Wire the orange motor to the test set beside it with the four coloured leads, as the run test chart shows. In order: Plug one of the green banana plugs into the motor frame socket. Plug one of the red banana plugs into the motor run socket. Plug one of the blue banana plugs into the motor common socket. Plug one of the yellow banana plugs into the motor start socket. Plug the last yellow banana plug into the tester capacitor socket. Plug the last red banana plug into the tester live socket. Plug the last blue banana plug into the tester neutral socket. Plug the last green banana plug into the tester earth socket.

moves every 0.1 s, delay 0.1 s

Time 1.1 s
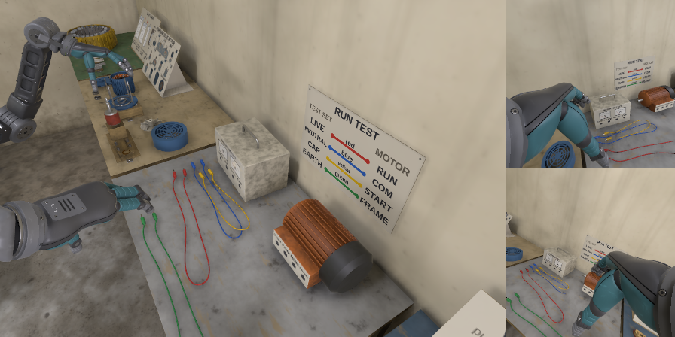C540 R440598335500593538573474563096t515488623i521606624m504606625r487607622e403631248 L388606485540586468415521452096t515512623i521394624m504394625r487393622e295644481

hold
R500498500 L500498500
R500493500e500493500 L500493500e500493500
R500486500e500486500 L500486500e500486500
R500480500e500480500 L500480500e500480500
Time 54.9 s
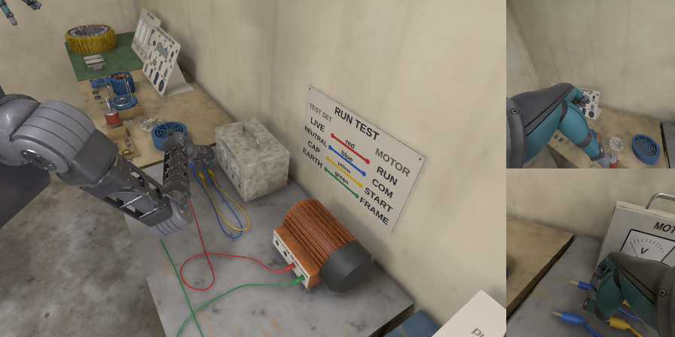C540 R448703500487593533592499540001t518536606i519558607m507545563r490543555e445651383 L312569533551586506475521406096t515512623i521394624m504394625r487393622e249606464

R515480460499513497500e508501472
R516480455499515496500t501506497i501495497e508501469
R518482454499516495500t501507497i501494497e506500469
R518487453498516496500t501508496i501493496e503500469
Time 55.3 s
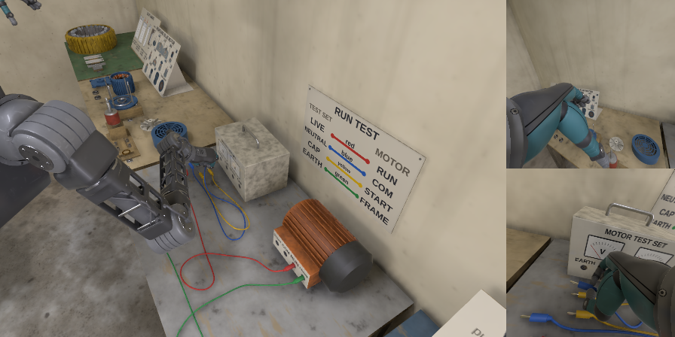C540 R455695482498594534598494521001t518536606i519558607m507545563r490543555e448651371 L312569533551586506475521406096t515512623i521394624m504394625r487393622e249606464

R518490452498516496500t501509496i501492496e502499470
R518494451498517495500t501510495i501491495e501499470
R519496451499517495500i502490495e500498471
R519498451499517495500e499497471
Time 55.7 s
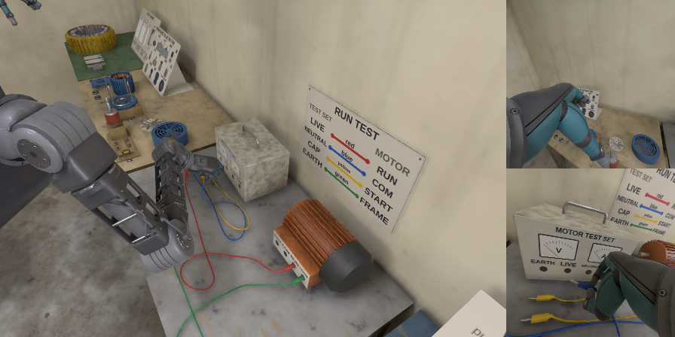C540 R462692465510595531599489501001t518536606i518558607m507545563r490543555e448651361 L312569533551586506475521406096t515512623i521394624m504394625r487393622e249606464

R519499451498517495500e498496472
R519500451498517496500e497495473
R519501452499517496500e497494473
R519502451499517496500e497494473
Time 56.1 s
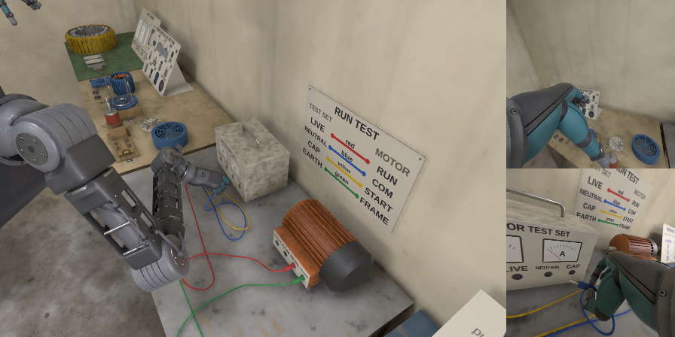C540 R470691445522594526596483478001t518536606i520558608m507545563r490543555e448649349 L312569533551586506475521406096t515512623i521394624m504394625r487393622e249606464

R519501452498516495500e497493474
R519502452498516495500e496492474
R519502452499516496500e495492475
R519503452499516496500t501509495i500491495e494491475
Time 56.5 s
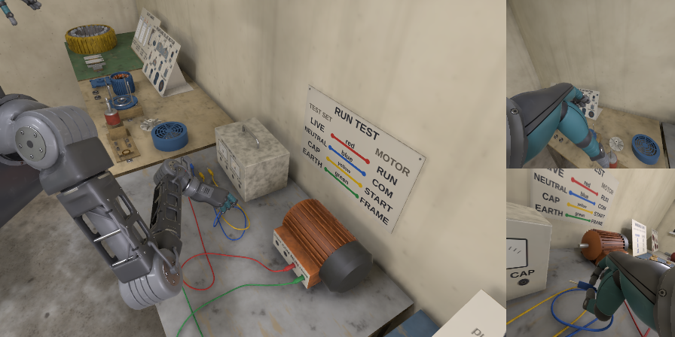C540 R478691424533593518587477458001t518536606i520558608m507545563r490543555e446646338 L312569533551586506475521406096t515512623i521394624m504394625r487393622e249606464

R519503452498515496500t501506497i499494497e493491476
R519504453498515496500t501504498i500496498e492491477
R519505452499515496500e491491478
R521505453499516495500e491492481
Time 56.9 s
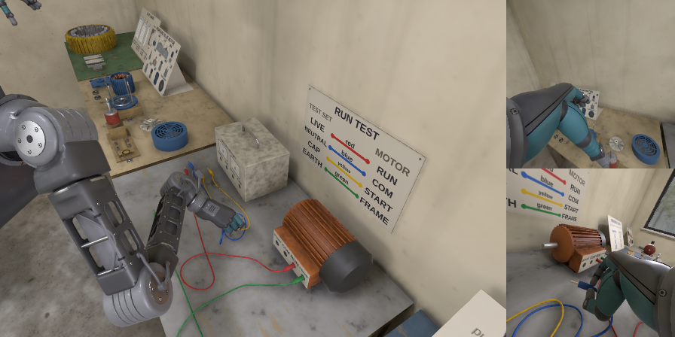C540 R487693402542590507573471438001t518536606i519558608m507545563r490543555e443641325 L312569533551586506475521406096t515512623i521394624m504394625r487393622e249606464

R523506454498516495500e491493484
R526507457498516496500e492496489
R529509460499516496500e494499494
R531511470499516496500e498504504
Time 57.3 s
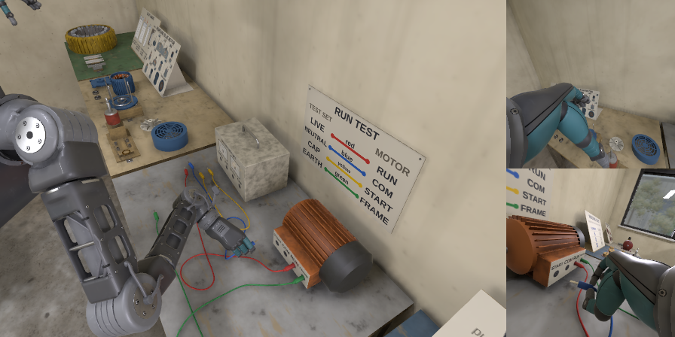C540 R497696383548588495556466424001t518536606i519558608m507545563r490543555e439639320 L312569533551586506475521406096t515512623i521394624m504394625r487393622e249606464

R532512481499514496500e503507512
R527511494499510497500t500505497i500495497
R521509501499506498500
R511505503
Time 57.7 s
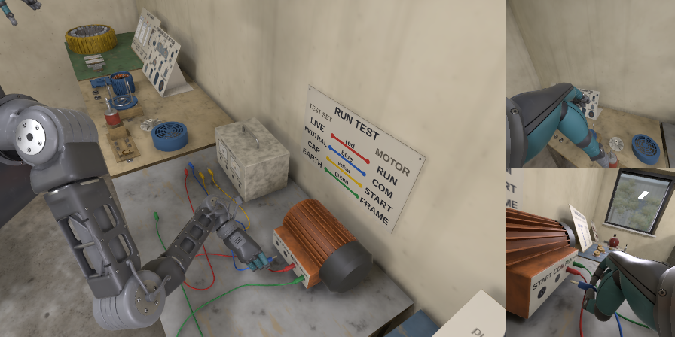C540 R508700378550585486542462417001t518536606i518558608m507545563r490543555e441642326 L312569533551586506475521406096t515512623i521394624m504394625r487393622e249606464

R504501502t501505498i501496498
hold
hold
R503500502500499501500
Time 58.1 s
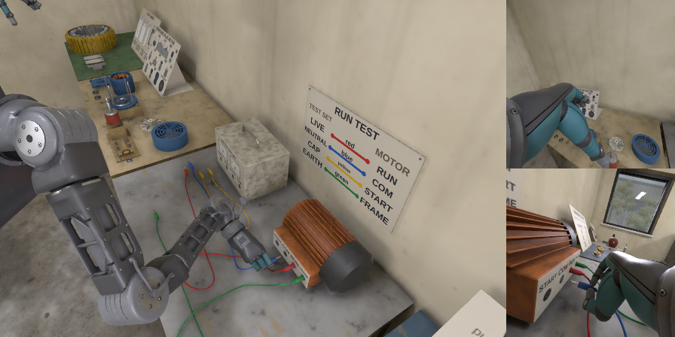C540 R509700378550585486542462417001t518536606i519558608m507545563r490543555e441643327 L312569533551586506475521406096t515512623i521394624m504394625r487393622e249606464

R506500504
R509500505
R508500505
R507500504
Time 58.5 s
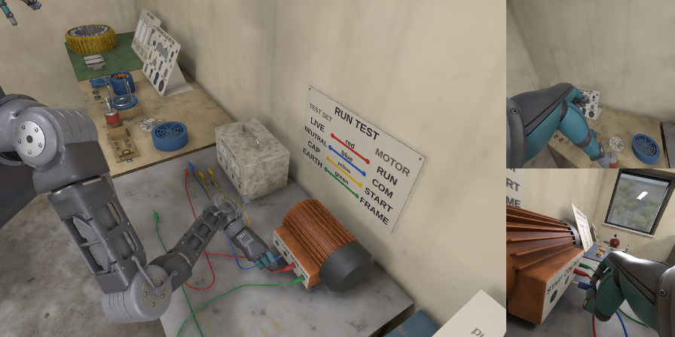C540 R512700380550586487543462418001t518536606i519558608m507545563r490543555e442643328 L312569533551586506475521406096t515512623i521394624m504394625r487393622e249606464

R506500503
hold
R501500501
hold
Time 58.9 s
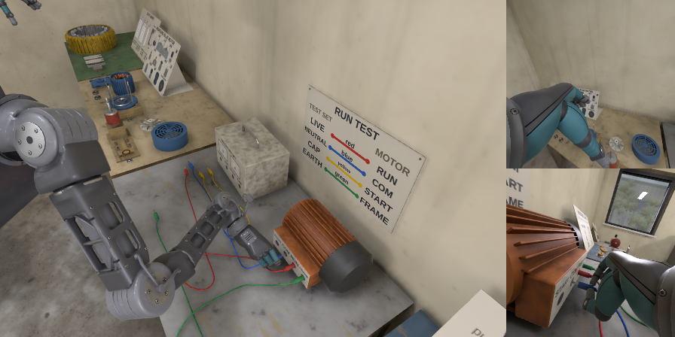C540 R514700381550586486543462418001t518536606i519558608m507545563r490543555e444643330 L312569533551586506475521406096t515512623i521394624m504394625r487393622e249606464

hold
R502500502t501506497i501495497r500500501
R504500503501501500500t501509495i501492495
R506499505t501510495i501491495
R508498505t502512494i502489494
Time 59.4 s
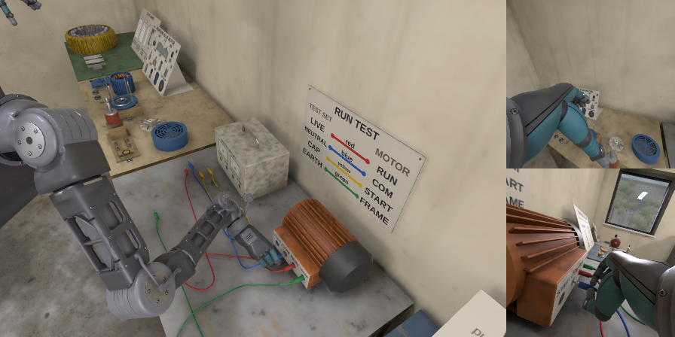C540 R514701381549586486542463417001t518536605i518558607m507545563r490543556e444644330 L312569533551586506475521406096t515512623i521394624m504394625r487393622e249606464

R509498506500500500500t503514492i503487492
R509498507t503516491i503485491
R508498507500501500500t504518489i504483489r500500499
R509497508500501500500t504520488i504481487
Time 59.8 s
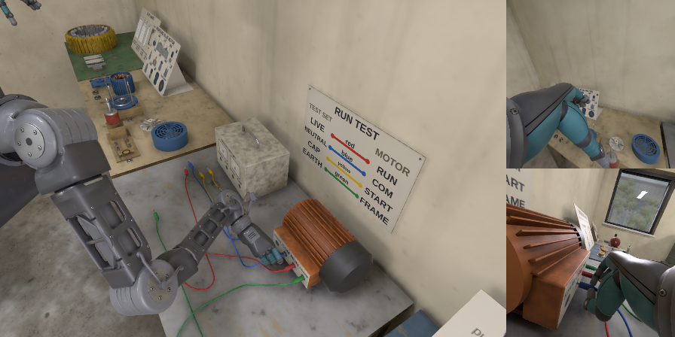C540 R516701383549586486542463417000t517537605i518558607m507545563r490543556e445644332 L312569533551586506475521406096t515512623i521394624m504394625r487393622e249606464

R509497508i504480486
R510497507501498499500
R509497507
hold
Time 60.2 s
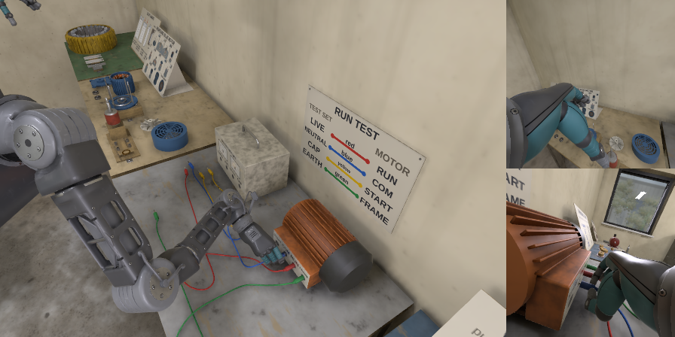C540 R516701383549586485541463417000t516537605i519559608m507545563r490543555e445645334 L312569532551586506475521406096t515512623i521394624m504394625r487393622e249606464

hold
hold
R502499503
R499500500500500500500e501498497
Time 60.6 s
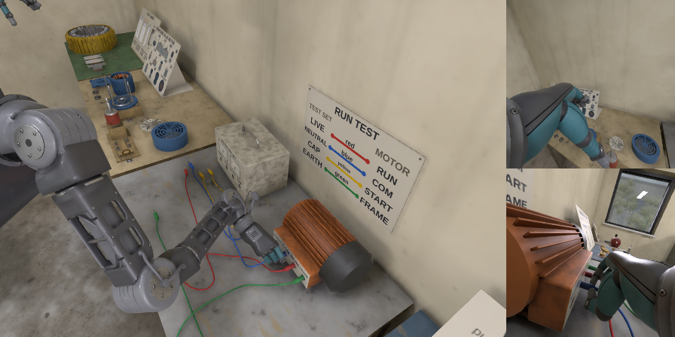C540 R517701383549586486542463417000t516537605i519559608m507545563r490543555e446645334 L312569533551586506475521406096t515512623i521394624m504394625r487393622e249606464

R498500499
R497500499
Rt504516490i503483488
Rt504516491
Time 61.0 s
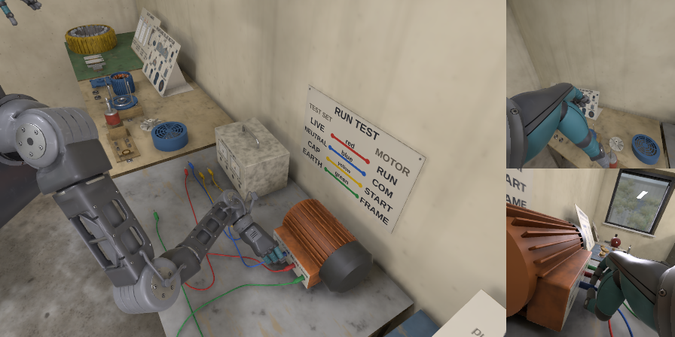C540 R517701383549586486542463417000t517537606i519558608m507545563r490543555e446644333 L312569533551586506475521406096t515512623i521394624m504394625r487393622e249606464

Rt504518489i503482487
Rt504520487i504480485
Rt503516491i503484490
R500500500t501505497i501494497
R501500501t500499500i500501500
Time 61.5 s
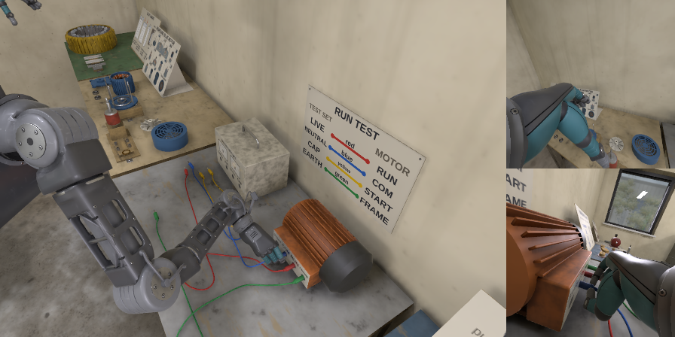C540 R517701383549586486542463417000t517537606i518558608m507545563r490543555e446644333 L312569533551586506475521406096t515512623i521394624m504394625r487393622e249606464

Rt500496501i500503500
R500499501t500494502i499505500
R499498500t500491501i499507499m500499505r500498505
R497496500t500494500m500498507r500499505
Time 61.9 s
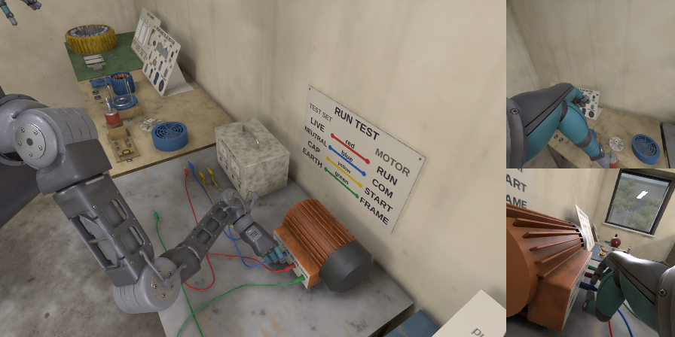C540 R517700383549586486542463417009t517530607i518564608m507545564r490542556e446644333 L312569533551586506475521406096t515512623i521394624m504394625r487393622e249606464

R495491502t500497499i499502500m500498507r500499505
R491486504500499500500m500500506r500499506
R484478510501496501500m500500504
R477473516501493502500m500500503r500499504e501494490
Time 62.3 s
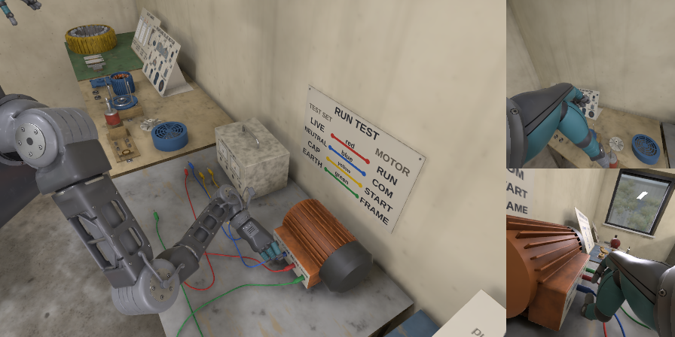C540 R514696385549586487543463417012t517528606i517566608m507543572r490541563e445644332 L312569533551586506475521406096t515512623i521394624m504394625r487393622e249606464

R473473525501488503500e504493492
R472478531502484504500e505494494
R473484533502482505500e505495496
R475488533502481504500e506496498
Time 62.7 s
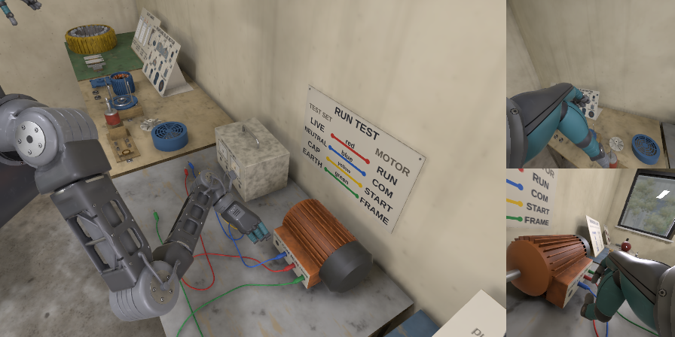C540 R502685398545589500561468428012t517528606i517566608m507543574r490540566e447641328 L312569533551586506475521406096t515512623i521394624m504394625r487393622e249606464

R476491533502481504500e506496500
R477493533503481505500e507497501
R477495534503482505500e508497503
R477496533502482505500
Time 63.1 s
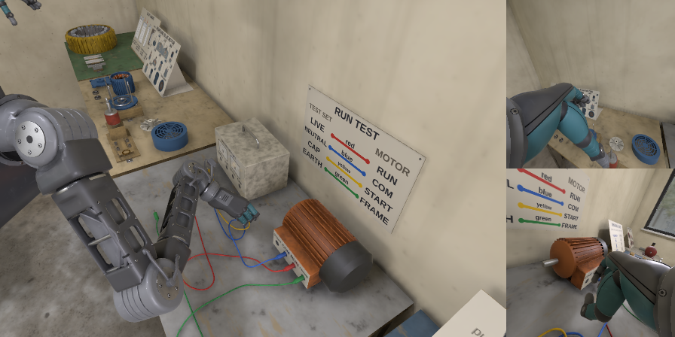C540 R492683412538591514580475445012t517528606i517566608m507543574r490540566e450640329 L312569533551586506475521406096t515512623i521394624m504394625r487393622e249606464

R477496533502481504500
R478498533503481505500
R478499533503481505500
R478499534503481505500e510498508
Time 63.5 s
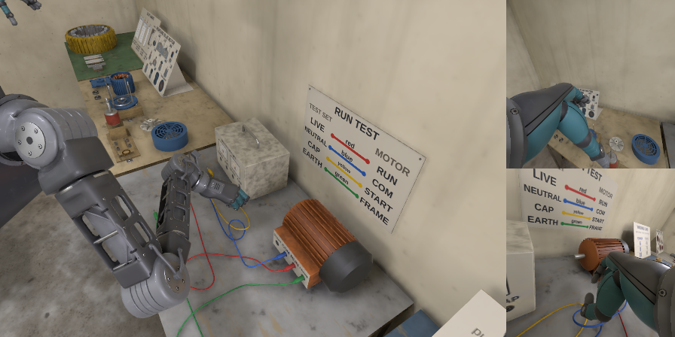C540 R483682426527593525593482468012t517528606i517566608m507543574r490540566e452639331 L312569533551586506475521406096t515512623i521394624m504394625r487393622e249606464

R478500534503481505500e511498510
R479502533503482504500e509499510
R478504533502482504500
R477507533502481505500
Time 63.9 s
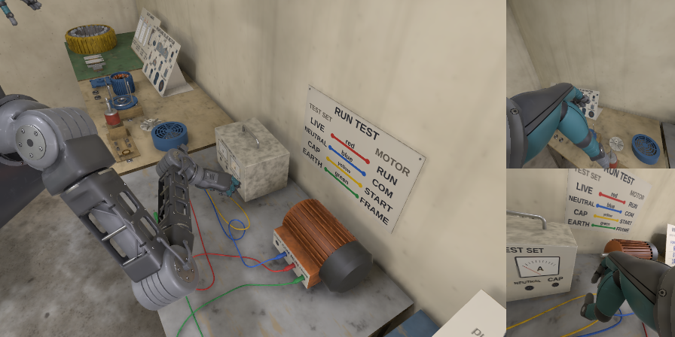C540 R475682439515593533599488489012t517528606i517566608m507543574r490540566e455639335 L312569533551586506475521406096t515512623i521394624m504394625r487393622e249606464

R478509534503481505500
R479512534503481505500
R478515534503482505500e507502516
R479518534502482505500
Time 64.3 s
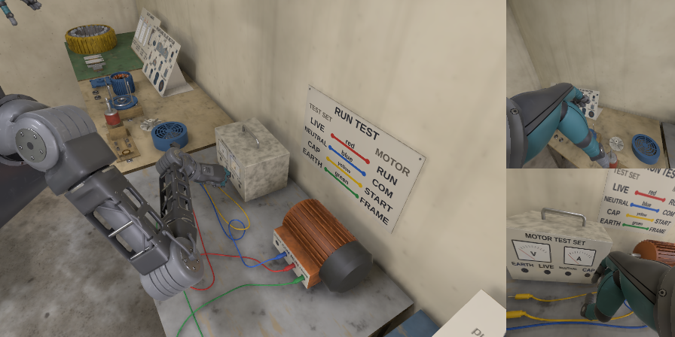C540 R465686453499592538599495515012t517528606i517566608m507543574r490540566e457640340 L312569533551586506475521406096t515512623i521394624m504394625r487393622e249606464

R481519531502483504500
R483519527502485504500
R486517521502488503500
R491513516501492502500
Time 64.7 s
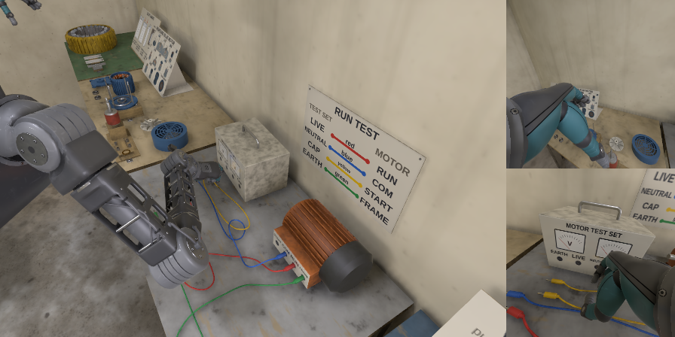C540 R457694465485591539593499537012t517528606i517566608m507543574r490540566e459642347 L312569533551586506475521406096t515512623i521394624m504394625r487393622e249606464

R495507508501496501500
R498503503
hold
hold
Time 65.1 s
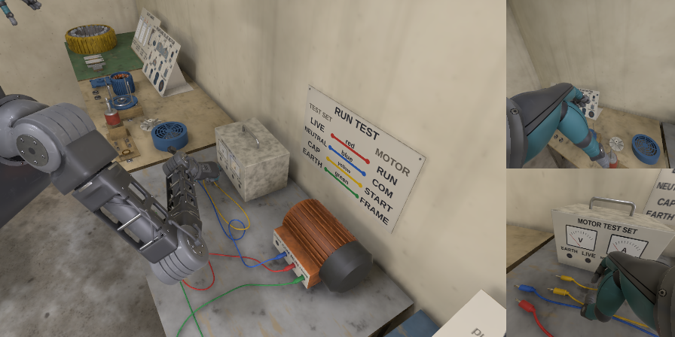C540 R455697468482590539591500542012t517528606i517566608m507543574r490540566e459643350 L312569533551586506475521406096t515512623i521394624m504394625r487393622e249606464

R494503510500497501500
R487508520500495501500
R482513528500494500500
R482517529501494500500
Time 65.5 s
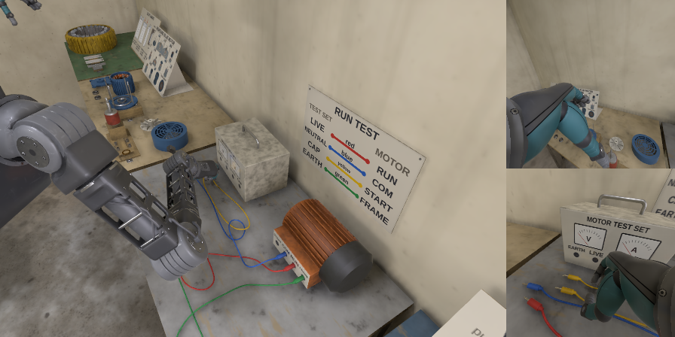C540 R450700475479590538588501547012t517528606i517566608m507543574r490540566e456646356 L312569533551586506475521406096t515512623i521394624m504394625r487393622e249606464

R486520522500495500500e491508522
R491520514500497500500e493505515
R497516507
R500512503
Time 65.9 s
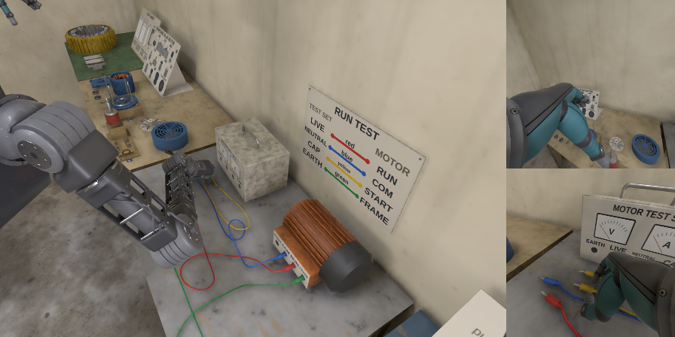C540 R446707482477590537586501551012t517528606i517566608m507543574r490540566e453648363 L312569533551586506475521406096t515512623i521394624m504394625r487393622e249606464

R503508501
R504506502
R504506502
R503506502
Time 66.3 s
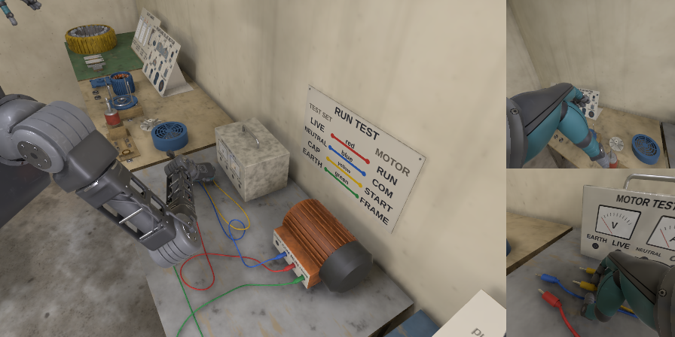C540 R447710483477590537586501551012t517528606i517566608m507543574r490540566e452649364 L312569533551586506475521406096t515512623i521394624m504394625r487393622e249606464

hold
hold
Rt499500501
hold
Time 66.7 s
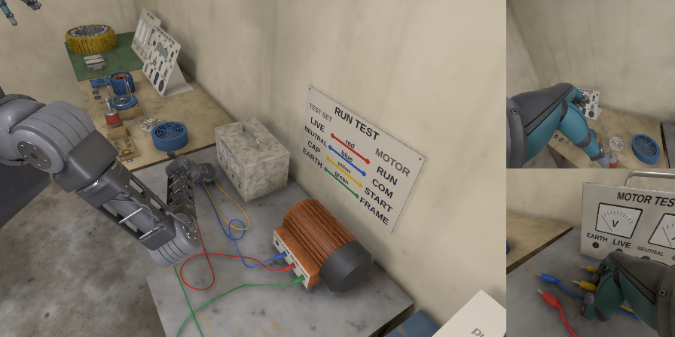C540 R447711483477590537586501551012t518527605i517566608m507543574r490540566e452649364 L312569533551586506475521406096t515512623i521394624m504394625r487393622e249606464

Ri500499500
R502503501t500503500i501496499r500500499
R503503502t500500501i501495500r501500500
Rt499502500i500499499r501500500
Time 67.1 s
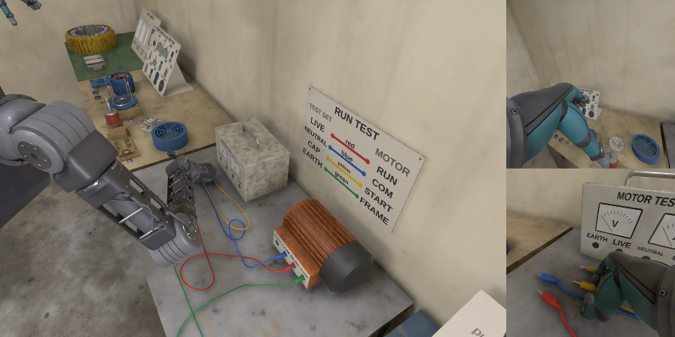C540 R448711483477590537586501551011t518528606i518564607m507543574r490540566e452649364 L312569533551586506475521406096t515512623i521394624m504394625r487393622e249606464

R503502501t500506499i501497498m500500498r500501498
R503502501t499499501i500495501m500500501r499500500
Ri500496501
R502502500i500496501
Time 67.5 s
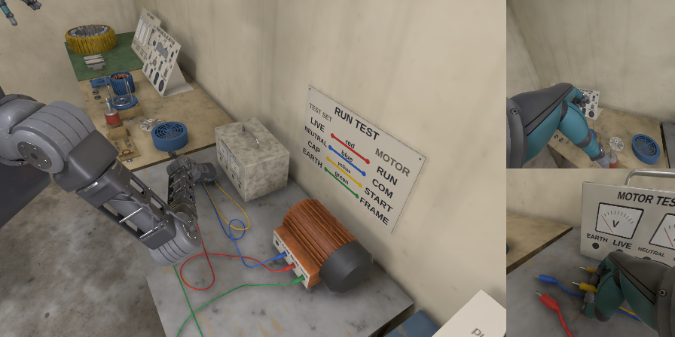C540 R448711484477590537586501551008t518528606i518558608m507543574r490540565e452649365 L312569533551586506475521406096t515512623i521394624m504394625r487393622e249606464

Ri501495500
hold
Ri501495500
Ri500495499
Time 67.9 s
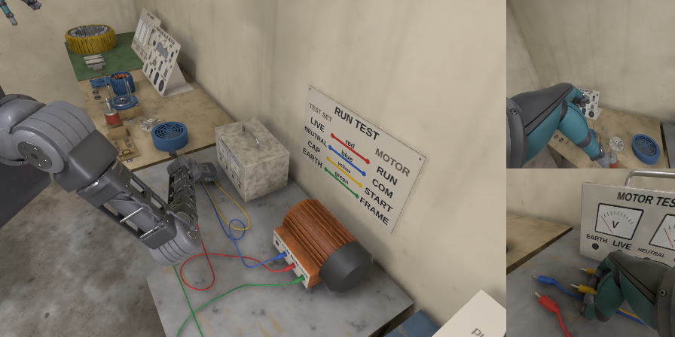C540 R449711484477590537586501551006t518527606i519553608m507543575r490540566e452649365 L312569533551586506475521406096t515512623i521394624m504394625r487393622e249606464

Ri500495499
Rt499503500i500498499m500500499
Rt499508498i501495496m500500497r500501498
Rt500512496i502491493r500500497
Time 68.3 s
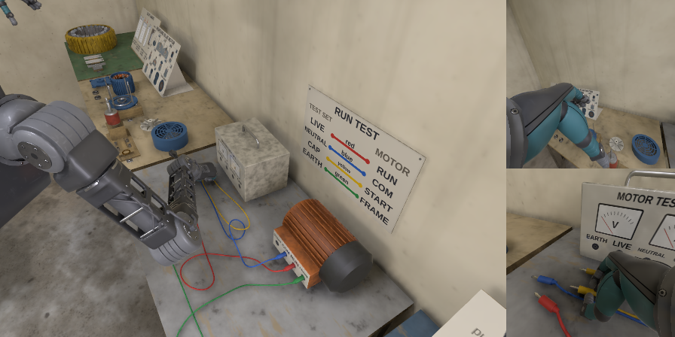C540 R449711484477590537586501551004t518528606i519551608m507543574r490540566e452649365 L312569533551586506475521406096t515512623i521394624m504394625r487393622e249606464

Rt500511495i502489492m500500497
R501499500t500510495i503487492m500500497r500500497
R501495500t500510494i503486491m500500497r500500497
R501488500m500500497
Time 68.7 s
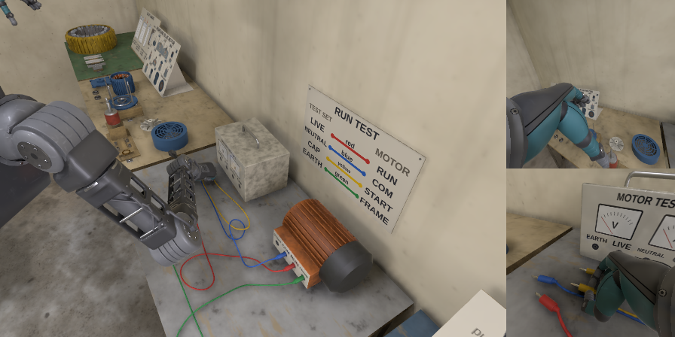C540 R448710484477590537586501551001t519532607i519554609m507543570r490540562e453649365 L312569533551586506475521406096t515512623i521394624m504394625r487393622e249606464

R500484500t499507496i502488493m500500497r500501497
R500488500t499503497i502490495m500500497
Rm500500497r500501497
R500499500m500500497r500501498
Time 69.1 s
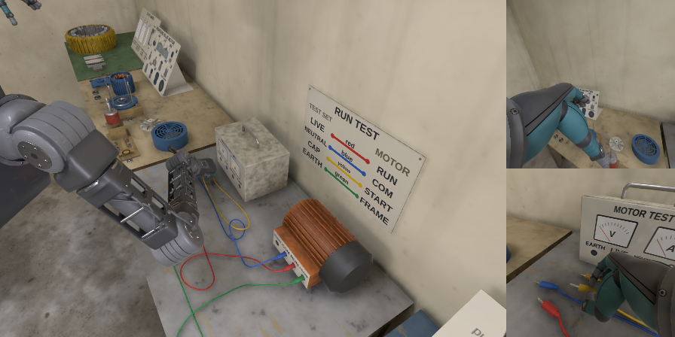C540 R449705484477590537586501551001t518532607i520554610m507543566r490541558e454648364 L312569533551586506475521406096t515512623i521394624m504394625r487393622e249606464

Rt500504497m500501498r500501498
R500499498
R503493492500503499500
R507486484499507498500m500501499r500501500e503497488
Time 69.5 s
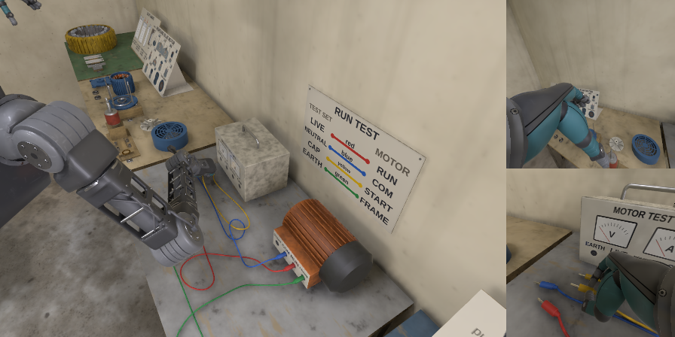C540 R449705483477590537586501551002t519532608i519554610m507544564r490542556e454648364 L312569533551586506475521406096t515512623i521394624m504394625r487393622e249606464

R511479473498513497500e503497481
R514476465498516496500t500505496e501497476
R515479460498518496500t500506496i502489493e497498475
R516483460498519496500t500507495i502488492e496498477
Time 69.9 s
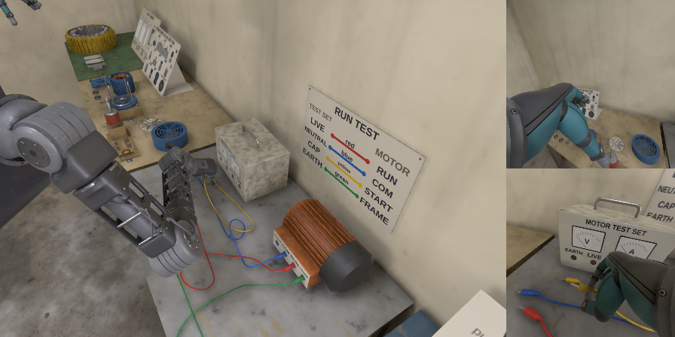C540 R454696472489592538594497535002t519532608i519554610m507545563r490543556e455647357 L312569533551586506475521406096t515512623i521394624m504394625r487393622e249606464

R516487461497519495500t500508494i503487491
R516491461497519495500t500509494i503486491
R516495461497519495500t500510493i503485489
R516497461497519496500
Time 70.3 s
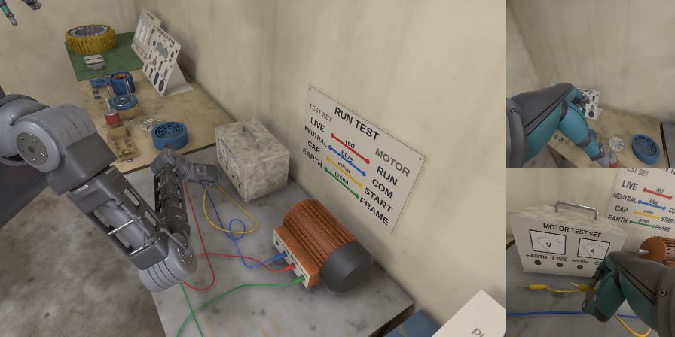C540 R461691455504593536599492509002t519533608i519554610m507545563r490543556e452646347 L312569533551586506475521406096t515512623i521394624m504394625r487393622e249606464

R517498461497519496500e493498483
R516500461498519495500e493497484
R517501460498519495500e492498484
R516501460497519495500e491499485
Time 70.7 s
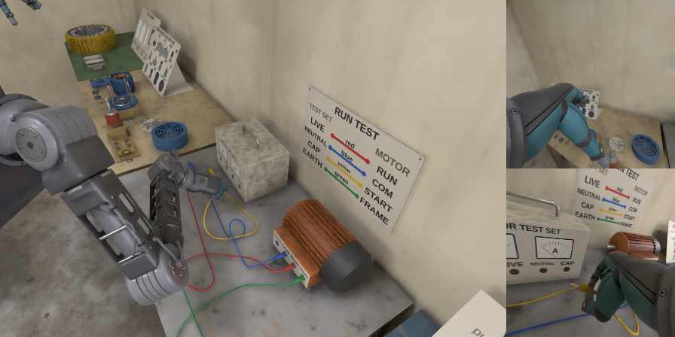C540 R468690439519593530597485483002t519533608i519554610m507545563r490543556e449645340 L312569533551586506475521406096t515512623i521394624m504394625r487393622e249606464

R518501459497519495500
R518501459497519495500
R518502459497519496500t500508495i502486491
R518503459497519496500t500509494i503485490e492497487
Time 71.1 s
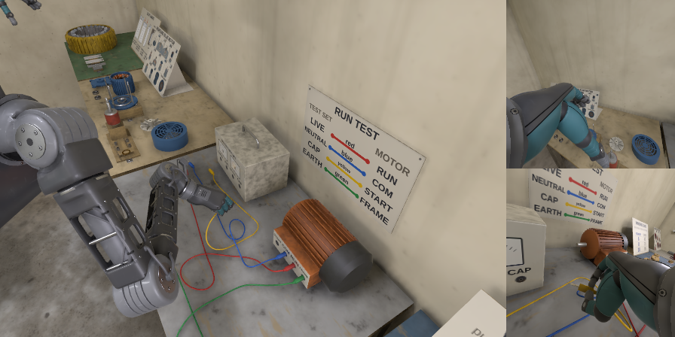C540 R475691422532593520588478459002t519533608i519554610m507545563r490543556e445645333 L312569533551586506475521406096t515512623i521394624m504394625r487393622e249606464

R519504458498519495500t500510493e490497487
R520504458498519495500t500509494i503486490e475504487
R520504459497518496500t499505496i502489493r500500499e459511491
R521506461497518496500t500507495i503488492e452515498
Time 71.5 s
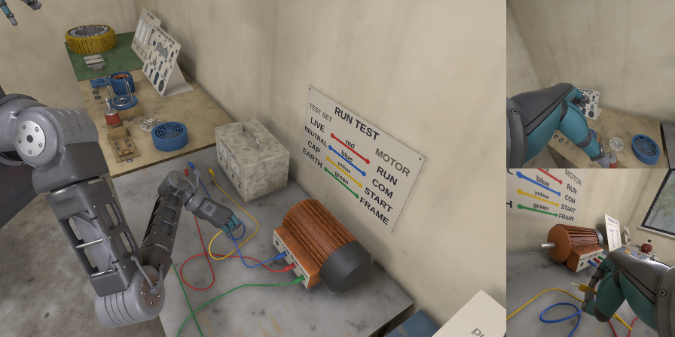C540 R485692402542591505571471436002t519533608i519554610m507545563r490543556e434646327 L312569533551586506475521406096t515512623i521394624m504394625r487393622e249606464

R524507465497519495500t500508494i502487491e457515507
R527509469497519495500t500509494i502486490e473513514
R530510478498517495500t500510493i503485489
R531512488498514496500
